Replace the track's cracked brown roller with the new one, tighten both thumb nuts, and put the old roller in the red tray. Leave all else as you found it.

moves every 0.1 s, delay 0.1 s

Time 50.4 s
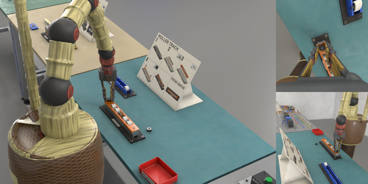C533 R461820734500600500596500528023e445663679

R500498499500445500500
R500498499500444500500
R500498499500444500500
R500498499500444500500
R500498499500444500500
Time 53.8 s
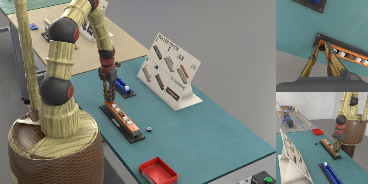C533 R461820734500600500580500441023e445663679

R499498499500510500500
R500498499500520500500
R500498499500535500500
R500498499501548500500
R500498499501555499500
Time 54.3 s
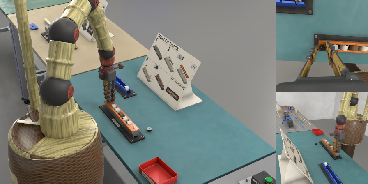C533 R461820734500600500551500414033e445663679

R500498498500556500500
R499498499500556500500
R499498499500556500500
R499498499500556500500
R500498498500556500500
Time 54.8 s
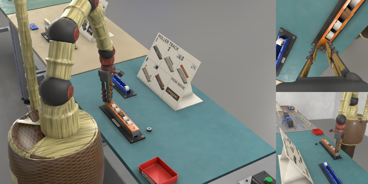C533 R461820734500600500452500413033e445663679

R500498498500556500500
R500499499500556500500
R499499499500556500500
R499498499500556500500
R499498499500556500500
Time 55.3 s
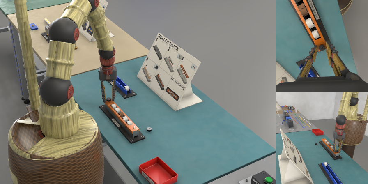C533 R461820734500600500400500498033e445663679

R500498498500556500500
R500498498500556500500
R500498499500556500500
R499498499500556500500
R499498498500556499500
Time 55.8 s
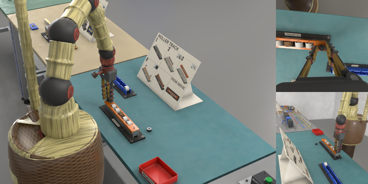C533 R461820734500600500448500585033e445663679

R499498498500556499500
R499498499500556500500
R500498499500556500500
R500498499500556500500
R500498499501556500500
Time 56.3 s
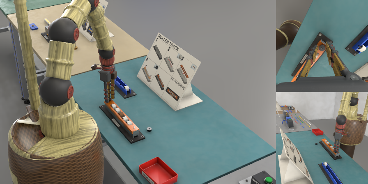C533 R461820734500600499547501588033e445663679

R499498498501556499500
R499498498500556499500
R499498499500552500500
R500499499500532500500
R500499499500512500500
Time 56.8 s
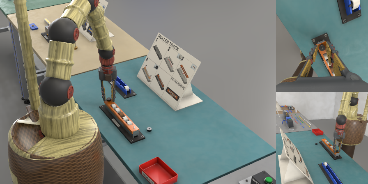C533 R461820734500600500599500510033e445663679

hold
hold
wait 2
R500498498501499500482
hold
R499498498500499500500
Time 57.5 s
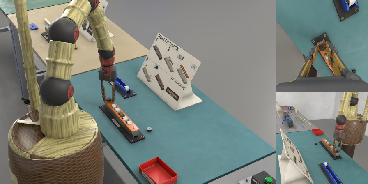C533 R461820734500600500600500507033e445663678

R499498499500497500500
R499498499500490500500
R499498499500481500500
R499498499500466500500
R500498499500452500500
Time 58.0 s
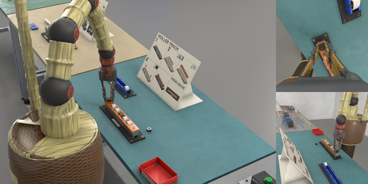C533 R461820734500600500598500522023e445663678

R500498499500445500500
R500498499500444500490
R500498499500444500500
R500498499500444500500
R500498499500444500500
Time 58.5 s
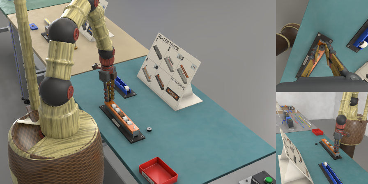C533 R461820734500600500537500593022e445663678

R499498499500444500500
R499498499500444501500
R499498499500444501500
R499498499500444500500
R499498499500444500500
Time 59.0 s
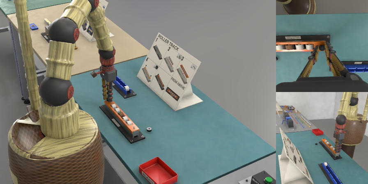C533 R461820733500600500439500579022e445663678

R499498499500444500500
R499498499500444500500
R499498499500444500500
R499498499500444500500
R499498499500444500500
